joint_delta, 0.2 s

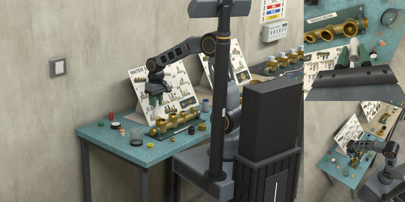R joints -16 8 113 0 59 6, 433 108 161, 1 0 -100, -18 98 0, 27. Torso joints 481. Camera -1162 1212 885, 78 -53 -35, -56 -83 0

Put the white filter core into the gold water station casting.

R512469550503487476494
